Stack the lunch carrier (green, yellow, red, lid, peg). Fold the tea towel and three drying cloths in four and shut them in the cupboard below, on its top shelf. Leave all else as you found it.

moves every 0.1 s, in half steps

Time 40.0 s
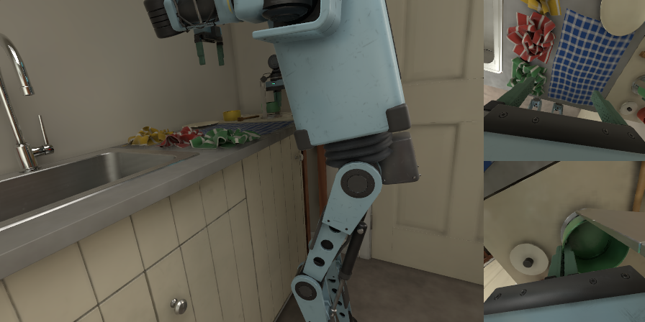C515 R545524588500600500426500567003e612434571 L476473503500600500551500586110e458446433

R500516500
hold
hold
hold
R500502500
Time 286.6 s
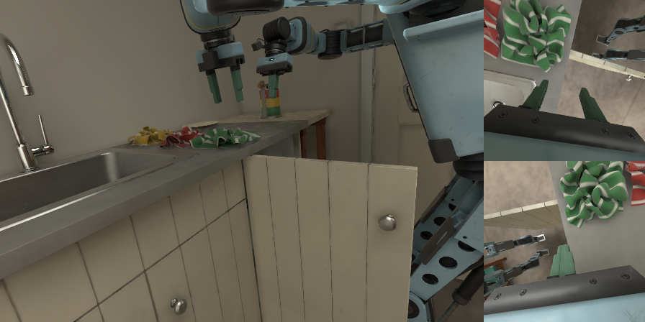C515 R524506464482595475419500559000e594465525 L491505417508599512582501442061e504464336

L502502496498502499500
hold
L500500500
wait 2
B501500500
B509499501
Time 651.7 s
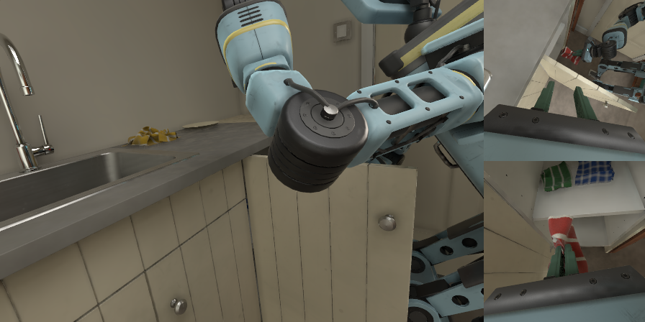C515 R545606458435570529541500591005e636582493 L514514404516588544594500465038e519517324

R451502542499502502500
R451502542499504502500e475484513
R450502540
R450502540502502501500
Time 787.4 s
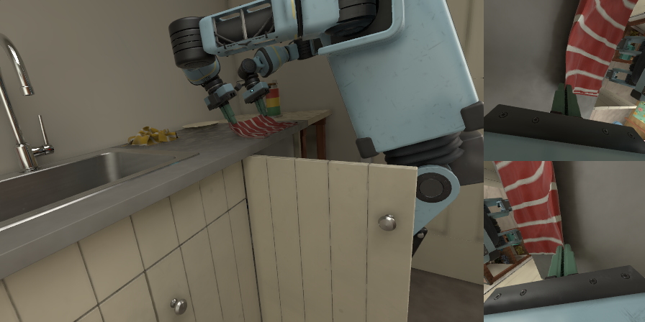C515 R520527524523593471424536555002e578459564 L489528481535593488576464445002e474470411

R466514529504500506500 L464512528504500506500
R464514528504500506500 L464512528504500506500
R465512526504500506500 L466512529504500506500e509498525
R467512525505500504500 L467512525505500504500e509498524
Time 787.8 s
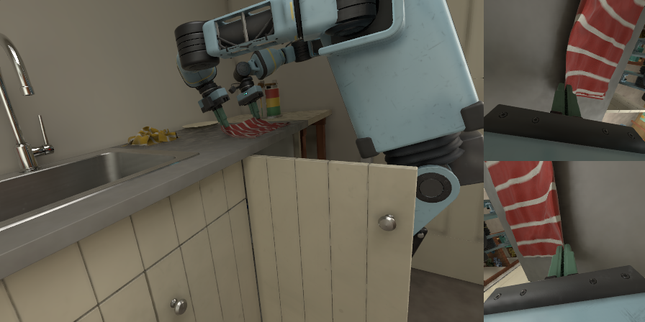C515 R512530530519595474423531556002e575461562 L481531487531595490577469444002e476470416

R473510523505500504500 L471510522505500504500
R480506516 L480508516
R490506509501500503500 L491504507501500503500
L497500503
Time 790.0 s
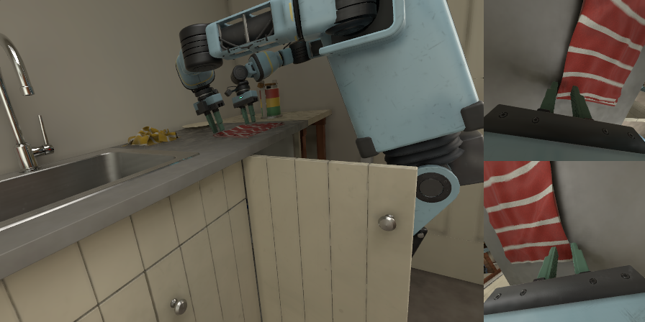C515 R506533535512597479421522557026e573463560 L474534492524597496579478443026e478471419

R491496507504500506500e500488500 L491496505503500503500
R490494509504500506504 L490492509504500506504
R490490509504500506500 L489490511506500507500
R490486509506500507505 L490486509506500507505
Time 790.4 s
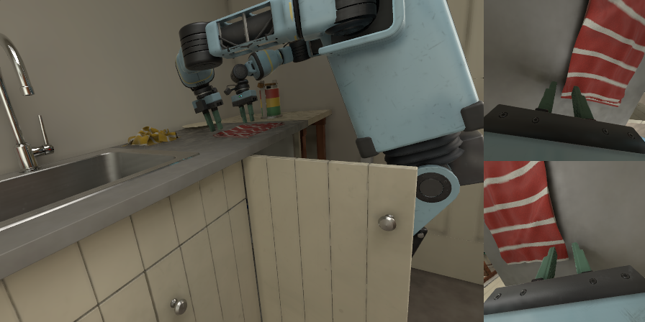C515 R503532537508598482420517558030e573461561 L472533494520598499580483442030e478470419

R491476507505500509500 L491476505505498509500
R494468504505500509505 L495468502505500509505
R499464502506500507500 L499464502506500507500
R500466500505500504500 L500466500504500506500e494474489
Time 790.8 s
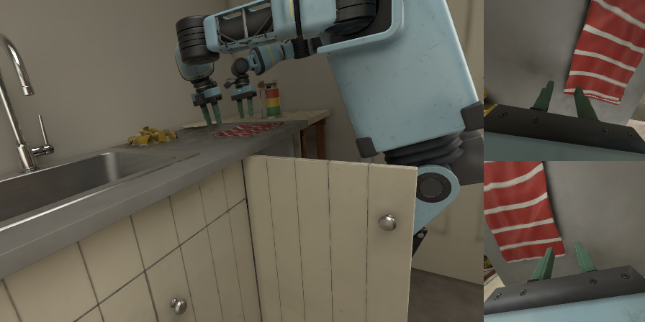C515 R502526538502599486419510558040e575457562 L471527495514599503581490442040e476467417

R500476500503500503500 L500478500503500503500
R500488500 L500488500
L500494500
hold
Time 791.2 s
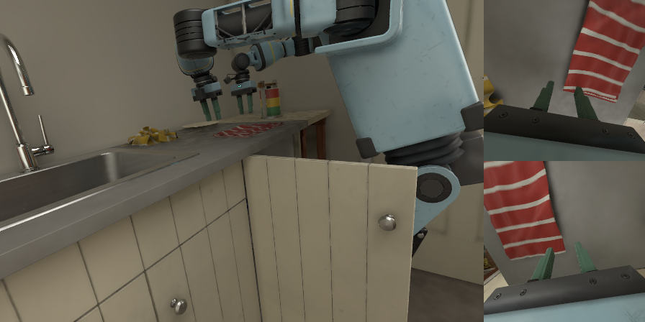C515 R502522538500599488419507559040e576455562 L471523495512599504581492442040e476464416

R500500500
hold
hold
R501498498500496500500 L504498500502498501500
R499496497499492502503 L510496496501494503503
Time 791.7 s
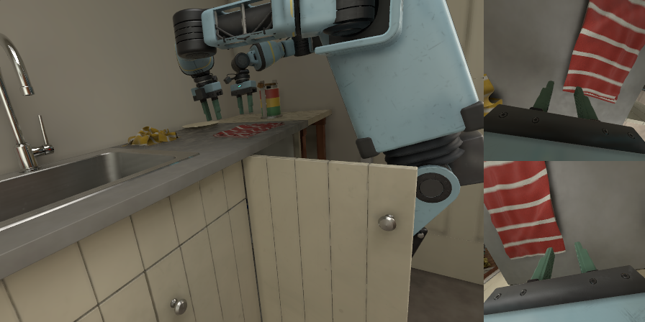C515 R502522538501599488418508557040e576455562 L472523495512599505582493443040e476464415

R496492494498486504500 L522492490501486503500
R495488491500478504505e495490496 L533488484502478501503
R494486489500472504500 L544486479504472502500
R493484486500470504500 L549484477503468503500
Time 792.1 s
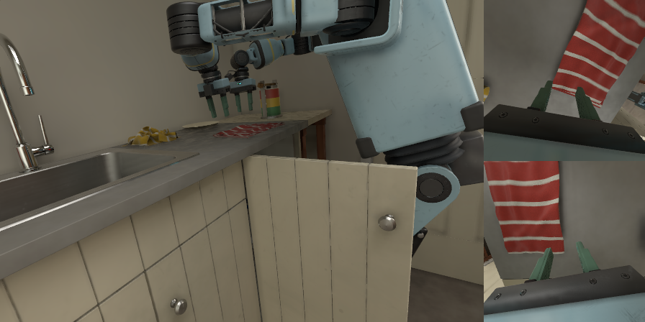C515 R501519536500599487409505542045e575454562 L479520491509599509591496458045e474462410

R493484486500468504500 L549484477503468503500
R491482485499468506505 L548482479504468502505
R491484485498468504500 L548484479504468502500e497480477
R494486484498468504500 L547488481504468502500
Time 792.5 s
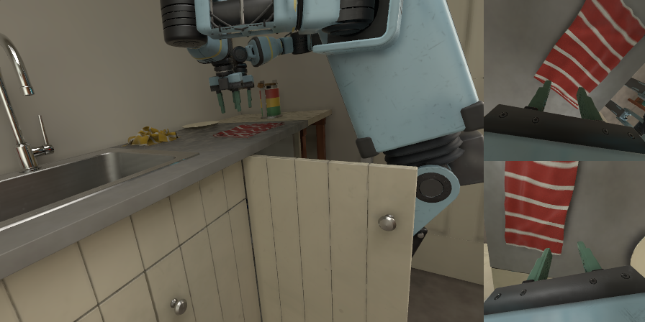C515 R499516533499599487402502519050e574454561 L490517486504599513598499481050e473459404

R493492482497468503500 L542492488504468502500
R493498480497468501500 L539496495502466501500
R492498479497470501500 L535498500502468501500
R492498477498468499500e480498485 L535500500502468501500
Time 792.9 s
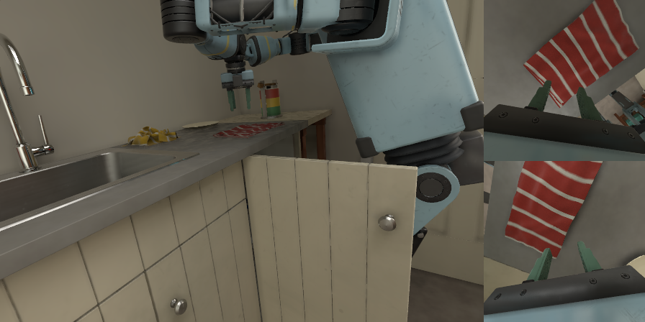C515 R498515528502599484400501495050e571455559 L498516485499599516600500505050e473457404

R493500475496468498500e479498482 L537500500503468499500
R491500475496468500500 L536498502503468499500
R492500477497468501500 L536498502502468501500
R492504477498468499500 L537502500502468501500
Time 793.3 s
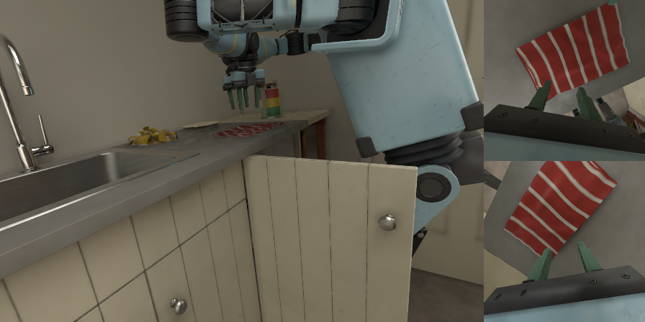C515 R496515523506598483405501470050e567455555 L506516485495599516596500530050e474455407

R492500477498470499500 L532502503504468500500
R493502475498470499500 L529504504504468500500e508492523
R495506476498470499500 L524506506502470501500
R499510478498470499500 L519508510500470500500
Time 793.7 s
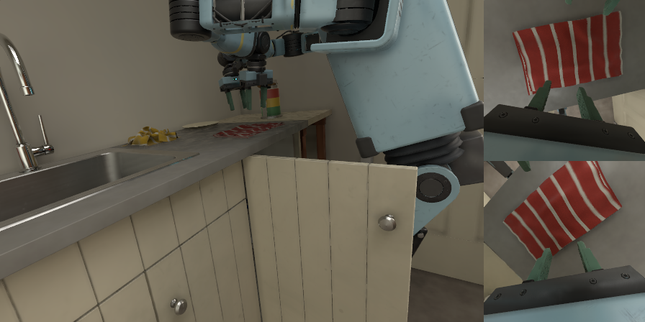C515 R495516518511598484414501449050e562457551 L512517487490598517586500551050e475454412

R499512478498470499500 L514512513500470500500
R499514478498472499500e487504486 L512514514502472501500
R499516476498472499500e487502486 L512516514502472501500
R501514477498472499500 L512514514500472500500
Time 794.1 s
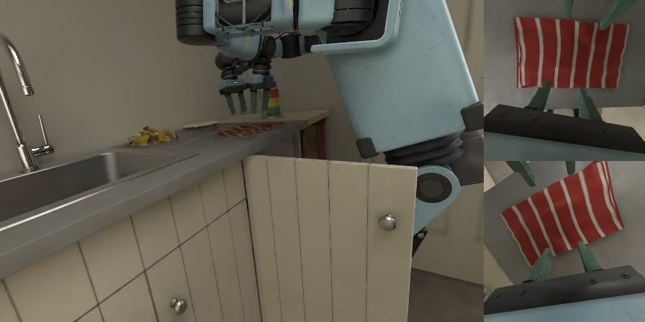C515 R495519512515598485427501431050e559458548 L515520490487598515573500569050e477456418

R500512480500474500500 L510512513500474500500
R499510482500478500500 L508512512502478501500
R500508489498486499500 L508508508502486501500
R501504494500492500500 L503504503500492500500
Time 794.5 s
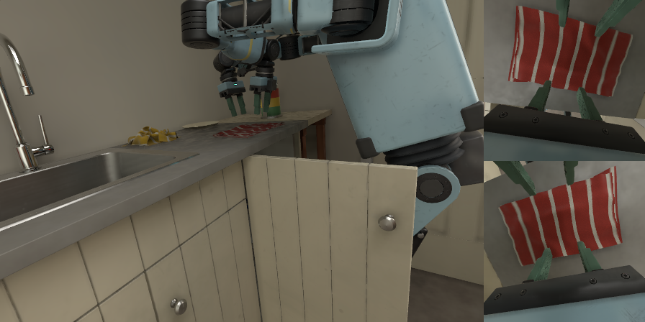C515 R495521509517598487438501422050e557460545 L517522492484598513562500578050e479457423

R499502497500496500500 L501502503500496500500
hold
hold
hold
R502504501 L500502500
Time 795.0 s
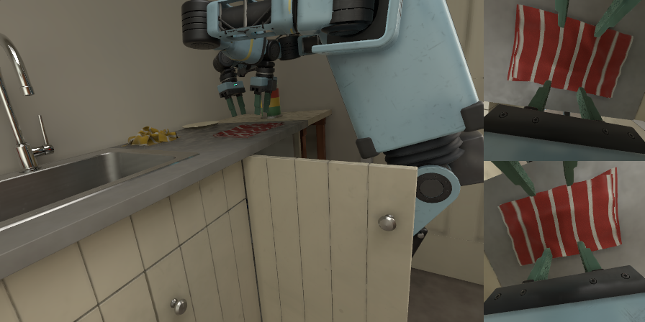C515 R495521509517598487439501421050e556460545 L517522492484598513561500579050e479457424

R501508503 L499508502
R500518504 L498518504
R498528504 L498528506500500500503e504510506
R500534504 L498534506e505512509
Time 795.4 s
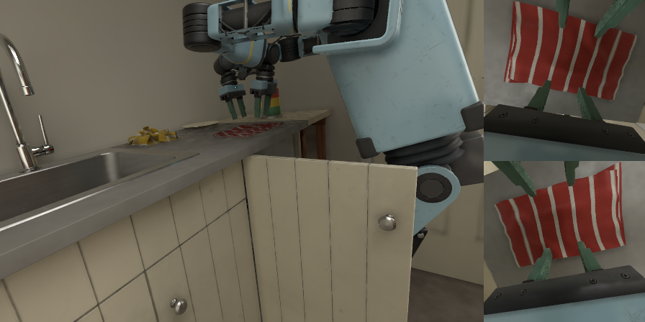C515 R495525510517598487439501421050e556462545 L517526493484598513561500579053e480459424

R500534504 L498536506
R500534504 L500536504
R499526502 L499528502
R500520500 L499524502
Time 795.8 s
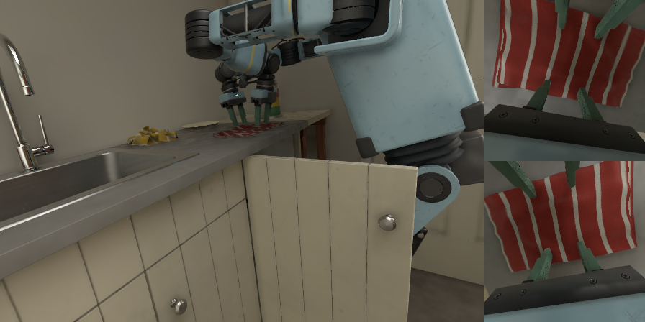C515 R495532511517598487439501421050e556466544 L516533493484598513561500579053e480463425

R500518500 L500522500
R500512500 L500514500
R500506500 L500506500
R500502500 L500502500
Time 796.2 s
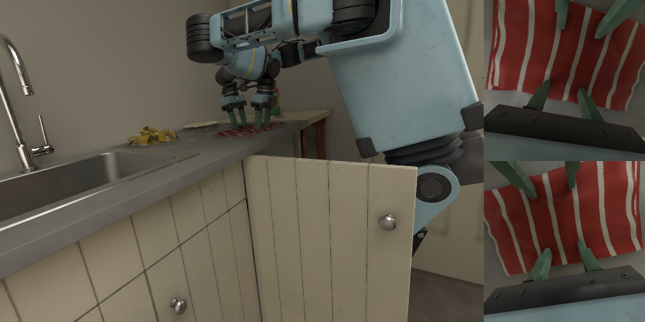C515 R495534511517598487439501421050e556468544 L516536494484598513561500579053e480465426

L500502500
hold
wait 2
R500502500 L500502500
R501504498 L500506500
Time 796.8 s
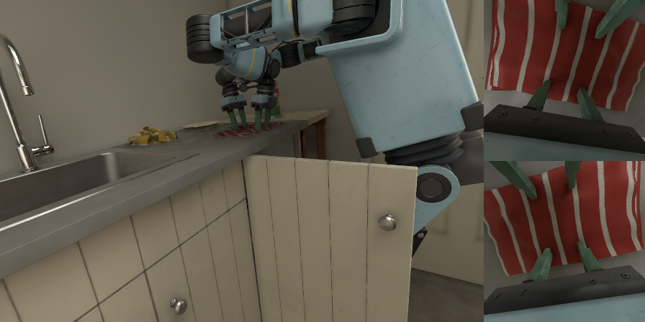C515 R495535511517598487439501421050e556468544 L516537494484598513561500579053e480465426

R503506499 L499508502
R503506499 L497506501500500500497
R500506500 L497506501
R500506500
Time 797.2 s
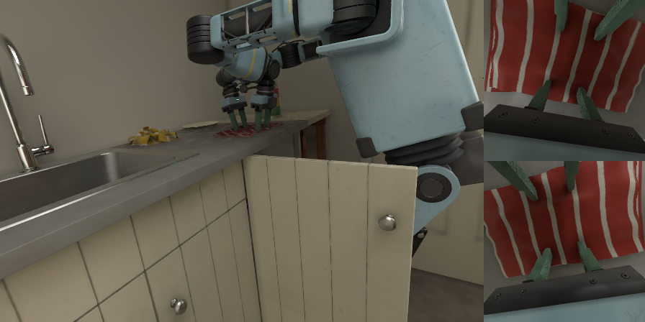C515 R495536510517598487439500421050e556468544 L516537494484598513561500579050e480466426

R500508500 L500508500
R500508500500500500493 L500508500500500500493
hold
L498506499
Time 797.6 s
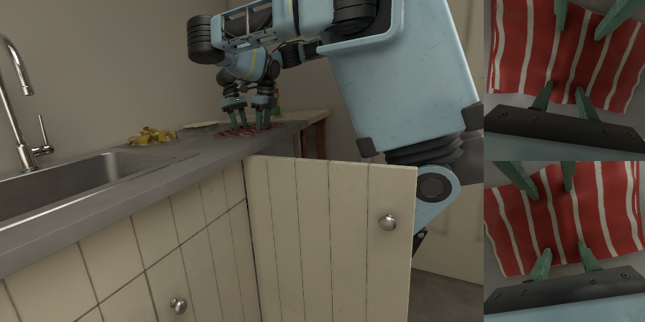C515 R495536510517598487439500421050e556468544 L516537494484598513561500579044e480466426

R500506500501500498504
hold
hold
R502506501500500500492 L498506499500500500493
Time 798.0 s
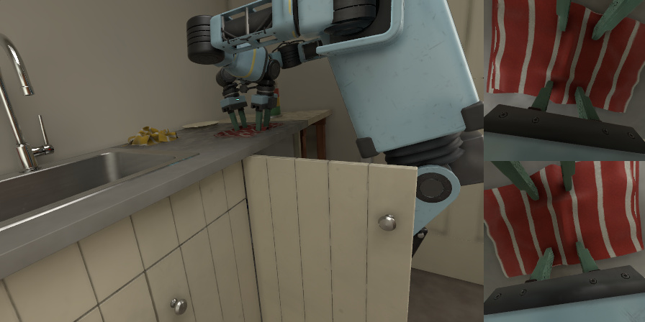C515 R495536510517598487439500421044e556468544 L516537494484598513561500579044e480466426

hold
R501506503501500498490
hold
R500506500501500498510
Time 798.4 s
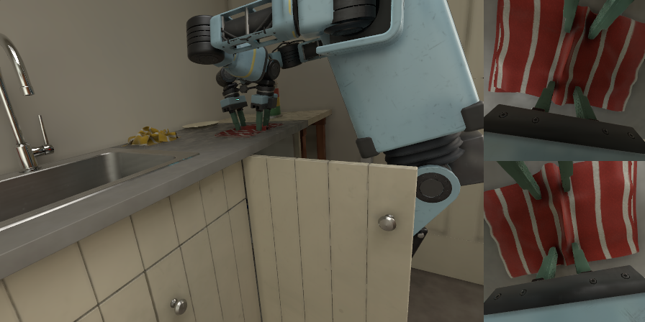C515 R495536510517598487439500421030e556468544 L516537494484598513561500579037e480466426

L500506500
hold
L500506500500500500503
hold
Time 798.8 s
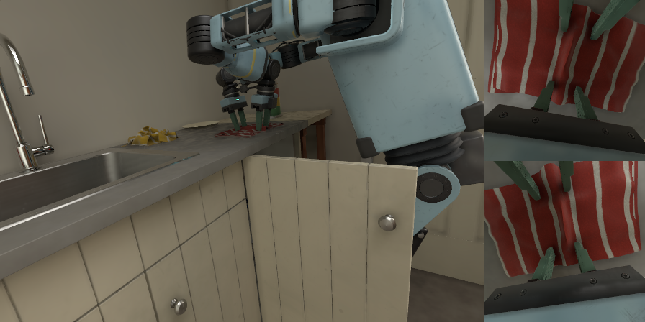C515 R495536510517598488439501421039e556468544 L516537494484598513561500579040e480466426

hold
L498508499498500499497
hold
R502508501
L500506500
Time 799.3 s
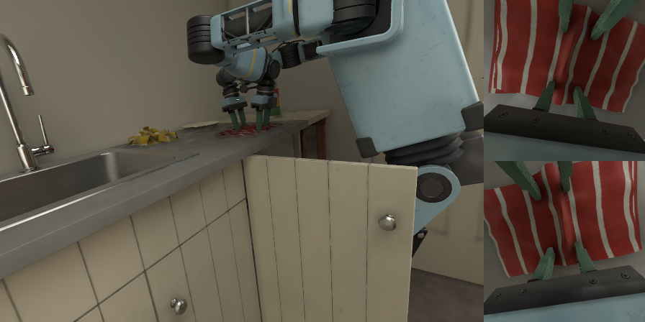C515 R495536510517598488439501421039e556468544 L516537494484598513561500579037e480466426

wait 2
L498508499500500500503
R500506500
hold
L499506497
R502508501
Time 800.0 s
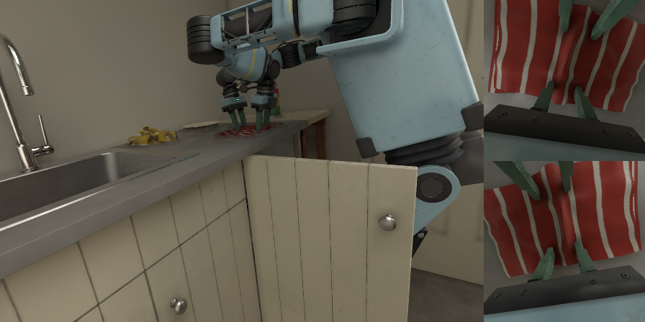C515 R495536510517598488439501421039e556468544 L516537494484598513561500579040e480466426

L500508500500500500497
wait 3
R500506500
hold
R500508500 L498506499498500499503
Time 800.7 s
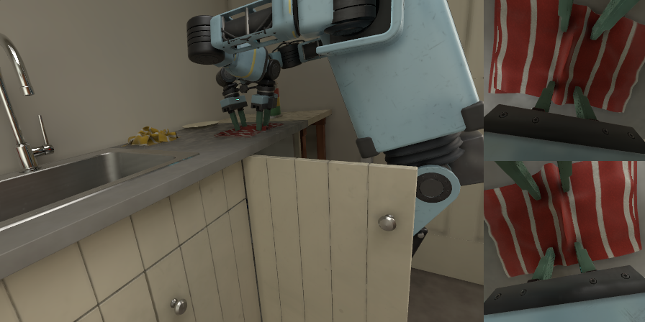C515 R495536510517598488439501421039e556468544 L516537494483598513561500579037e480466426

hold
L498508499500500500497
hold
hold
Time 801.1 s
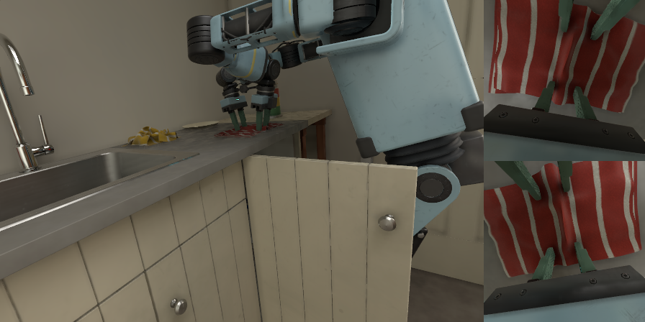C515 R495536510517598488439501421039e556468544 L516537494483598513561500579037e480466426

hold
hold
hold
L498508499500500500503
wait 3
L500508500498500499503
L500508500498500499503
L498508499500500500497
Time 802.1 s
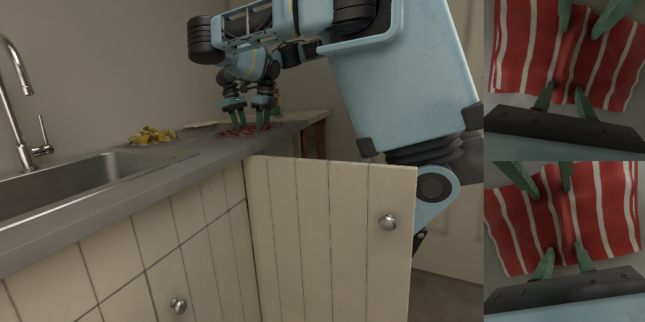C515 R495536510517598488439501421039e556468544 L516537494484598513561500579040e480466426

hold
hold
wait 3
L499506497498500499503
hold
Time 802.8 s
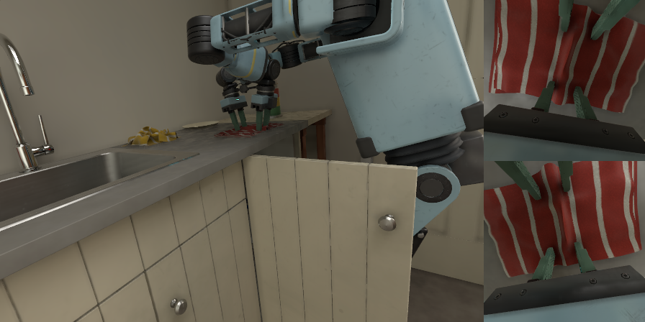C515 R495536510517598488439501421039e556468544 L516537494484598512561500579040e480466426

L500508500
R502506501500500500490 L500508500500500500490
R502506501500500500490 L498508499500500500490
R499508502 L498508499
